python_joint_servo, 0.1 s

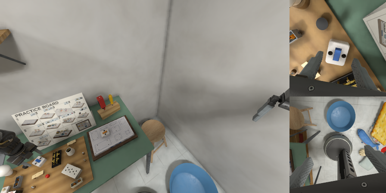R joints 166 61 -135 140 -84 40 -162, 311 -400 544, 0 0 -100, -64 -76 0, 110. L joints 62 65 -121 54 -35 19 -14, 361 704 67, 0 0 -100, 96 -28 0, 62. Torso joints 933. Base. Head 1 43. Camera 134 1 834, 73 1 -69, 1 -100 0
right.servo_j([2.906, 1.057, -2.355, 2.442, -1.459, 0.700, -2.836])
right.gripper.move(0.110)
left.servo_j([1.084, 1.139, -2.107, 0.940, -0.612, 0.330, -0.250])
left.gripper.move(0.062)
torso.move(0.933)
base.move(0.000, 0.000, 0.000)
head.move(0.015, 0.755)

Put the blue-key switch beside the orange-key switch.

right.servo_j([2.904, 1.055, -2.355, 2.440, -1.458, 0.699, -2.836])
left.servo_j([1.071, 1.130, -2.105, 0.927, -0.603, 0.334, -0.246])
